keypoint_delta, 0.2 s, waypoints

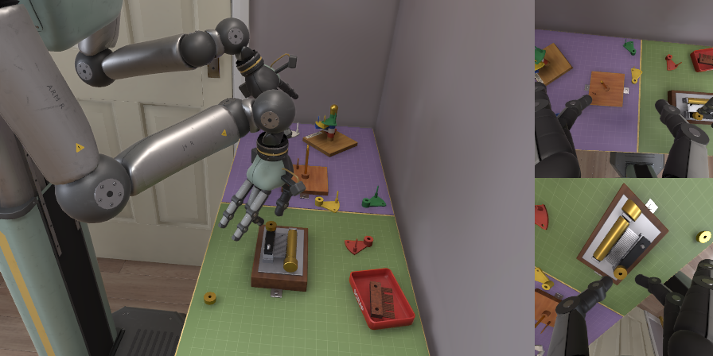R 21 558 691, 0 100 0, -78 0 -62, 32, tips 0 -26 145, 23 100 132, 0 24 146, -23 100 131. L 62 457 923, 57 82 -6, -9 -1 -100, 93, tips 0 56 145, 23 -102 129, 0 -55 146, -23 -102 129. Base. Camera 666, 2 56 83, 100 -3 0

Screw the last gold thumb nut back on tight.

R492495490482500509518499491t500500500i500503497m500500500r500502499 L500500500499500495500500504t500500500i500500501m500500500r500500501 B500500500
